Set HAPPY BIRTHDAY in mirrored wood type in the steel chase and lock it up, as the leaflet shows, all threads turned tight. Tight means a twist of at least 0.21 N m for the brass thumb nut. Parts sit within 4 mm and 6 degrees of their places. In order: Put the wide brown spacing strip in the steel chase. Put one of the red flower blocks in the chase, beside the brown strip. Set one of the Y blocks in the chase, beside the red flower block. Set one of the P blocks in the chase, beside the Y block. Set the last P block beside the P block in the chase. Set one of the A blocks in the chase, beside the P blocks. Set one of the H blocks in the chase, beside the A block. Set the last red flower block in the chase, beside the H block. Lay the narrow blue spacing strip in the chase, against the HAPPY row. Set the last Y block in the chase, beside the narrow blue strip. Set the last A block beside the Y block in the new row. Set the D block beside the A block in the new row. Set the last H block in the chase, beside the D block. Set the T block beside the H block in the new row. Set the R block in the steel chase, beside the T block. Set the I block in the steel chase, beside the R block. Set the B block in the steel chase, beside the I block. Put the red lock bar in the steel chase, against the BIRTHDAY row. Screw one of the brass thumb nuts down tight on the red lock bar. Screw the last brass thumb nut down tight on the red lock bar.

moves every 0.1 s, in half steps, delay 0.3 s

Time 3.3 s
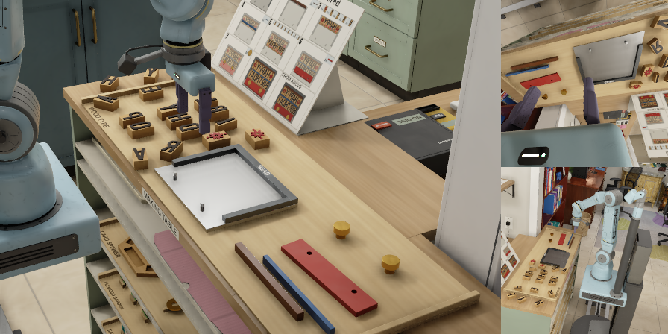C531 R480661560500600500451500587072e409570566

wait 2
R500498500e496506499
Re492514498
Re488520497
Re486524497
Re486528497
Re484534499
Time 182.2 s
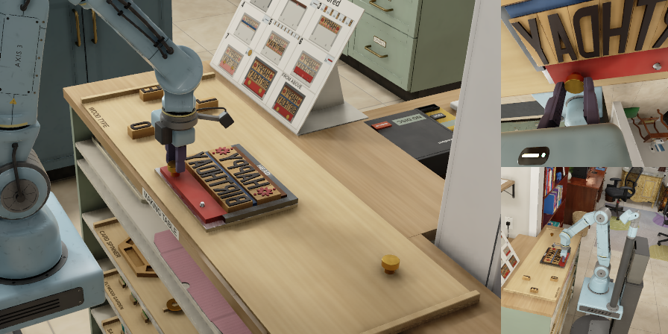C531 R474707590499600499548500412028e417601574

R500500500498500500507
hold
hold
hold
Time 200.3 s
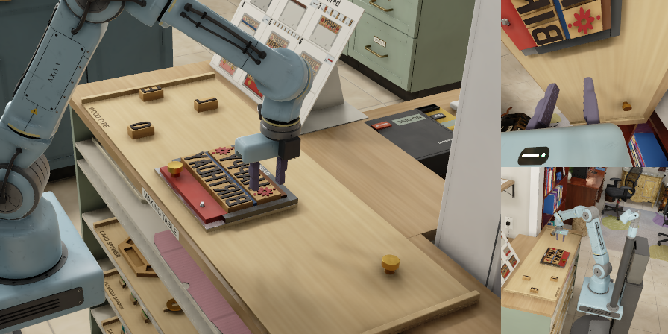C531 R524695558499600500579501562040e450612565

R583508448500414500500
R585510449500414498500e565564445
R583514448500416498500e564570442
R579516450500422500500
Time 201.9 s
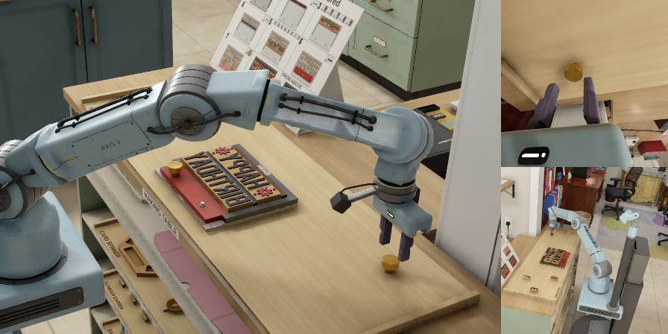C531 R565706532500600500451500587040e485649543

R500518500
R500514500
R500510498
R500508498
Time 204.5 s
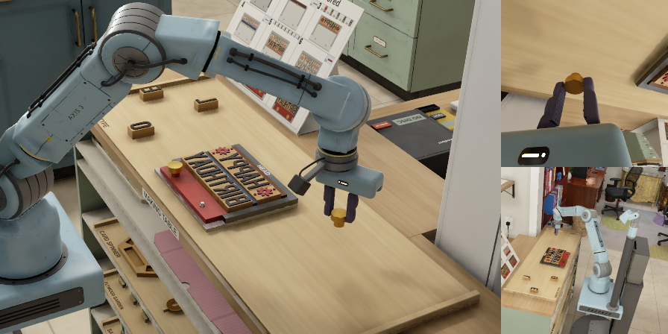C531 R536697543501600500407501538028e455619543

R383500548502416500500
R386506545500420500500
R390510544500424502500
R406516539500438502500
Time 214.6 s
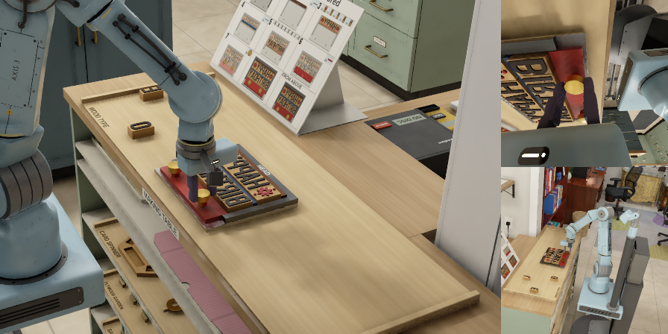C531 R483707565500600501410501457028e422602558

R504500511500594500500
R506500511500594500500
R508500510500594500500
R508500508500594500500
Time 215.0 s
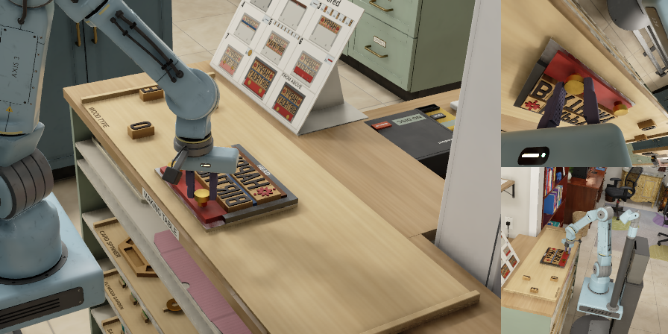C531 R483707568501600501404500529028e422602561

R511500506500596500500
R511500505500594500500
R514500503500596500500e511504496
R514500501500596500500
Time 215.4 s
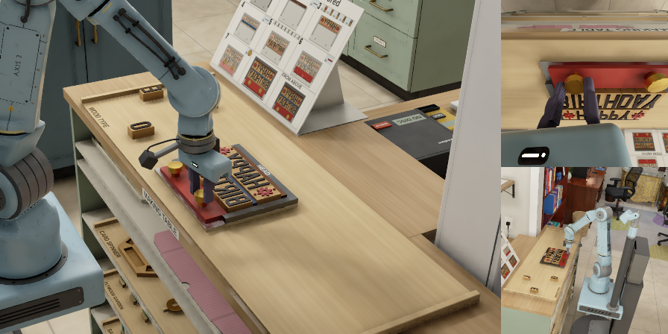C531 R484707570501600501448500585028e423602563

R513500499502596500500
R513500497502600500500
R512500492500602500500
R512500490500602500500
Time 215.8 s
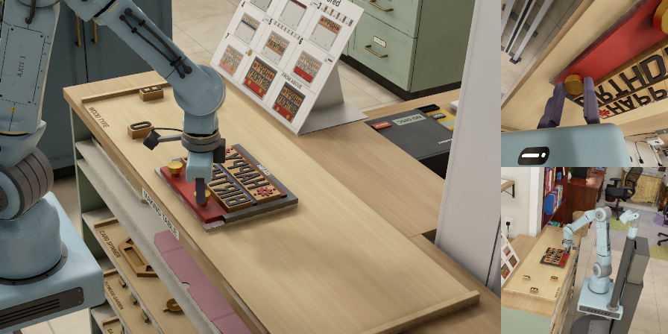C531 R487707570501600500519500598028e425603563

R508500490500604500500
R507500487500604500500
R505502487500604500500
R503502486500604500500
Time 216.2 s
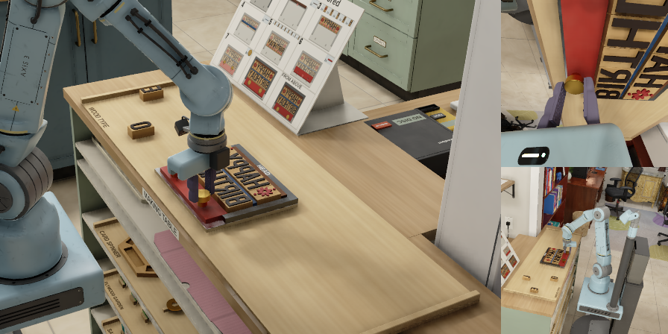C531 R489707569501600499582500557028e427603564

R499502485500604500500
R497502485500604500500
R494502489500604500500
R492502488500604500500
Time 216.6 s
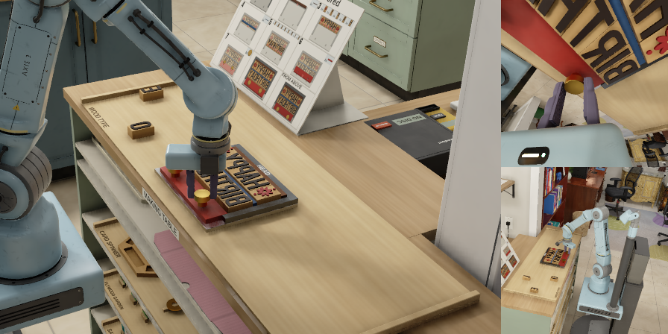C531 R490707567500600499598500480028e428603565

R490502492500604500500e492498498
R487502493500602500500e490496498
R491502496500570500500
R496502499500530500500
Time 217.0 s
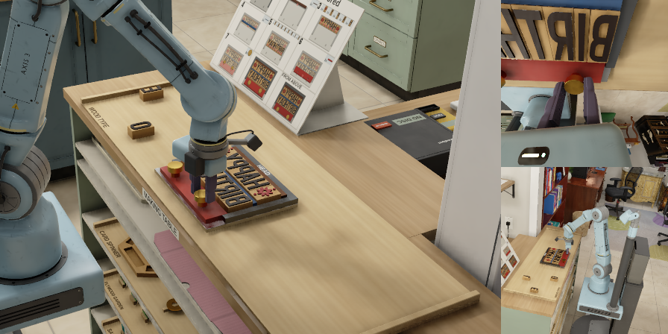C531 R489707564499600500554500416028e427603566

R498502500
hold
R498502500500500500510
R498502500500500500507
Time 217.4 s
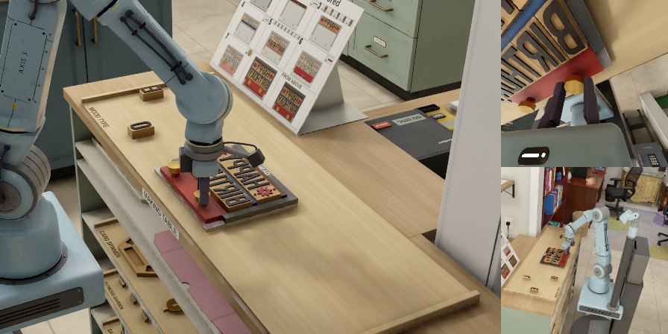C531 R487707563499600500515500401028e426603566

R500500500
hold
R502500500500498500500
R506498501500468500500
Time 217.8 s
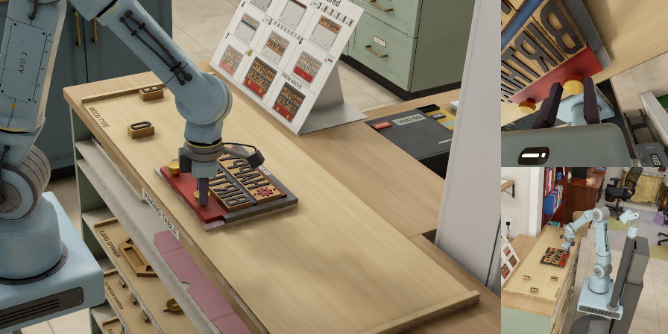C531 R487708563499600500515500401035e426603566

R512496501500428500500
R514498503500404500500
R511500506500398500500
R510500510500396500500
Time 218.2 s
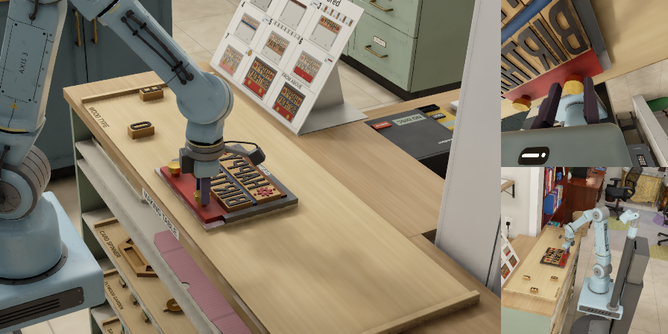C531 R489707563499600500540500408035e427603566

R507500514500394500500
R505500515500392500500
R501500516500390500500
R499500516500392500500
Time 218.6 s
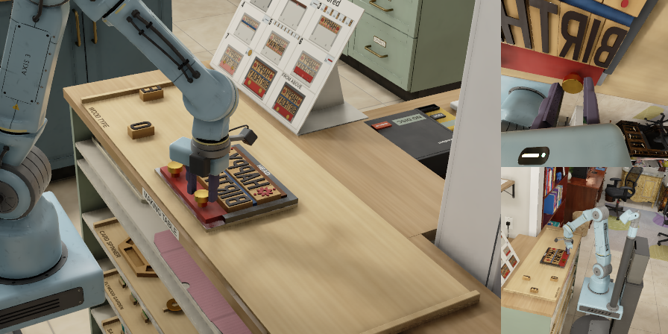C531 R491707565500600499594500465035e428603565

R495500515500396500500
R493500513500396500500e492498490
R490500510500396500500e492498488
R488500508500396500500
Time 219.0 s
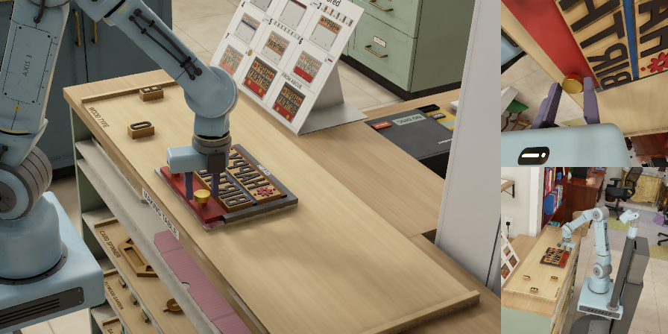C531 R490707569501600500589500545035e428603564

R486500507500398500500
R485500503500402500500
R485500501500404498500
R486500499500404498500
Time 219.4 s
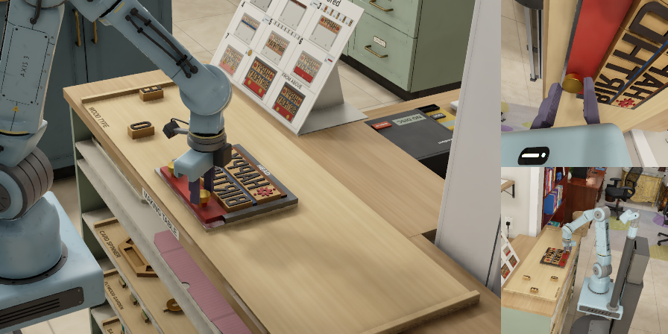C531 R488707571501600500531500595035e426603563

R487500495500406500500
R489500494498406500500
R490500492500406500500
R490500490500408500500
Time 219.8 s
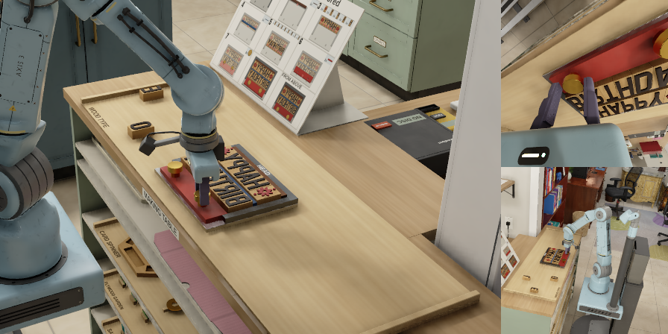C531 R485707570501600501459500591035e423602562

R492500488500410500500
R494498489500406500500
R497500487500404500500
R501502486500406500500e501502484
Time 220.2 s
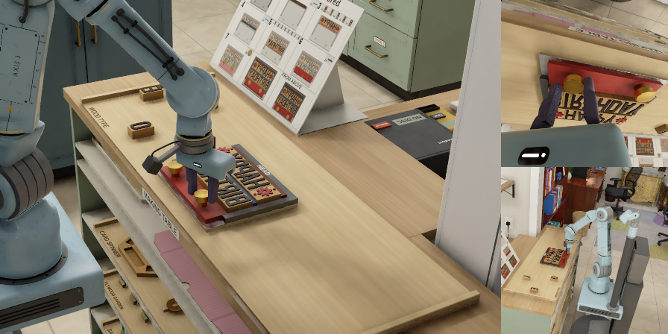C531 R483707568501600501409500542035e422602561

R503502486500406500500e504502480
R505502485500404498500
R508500490500400498500
R510500492500412500500
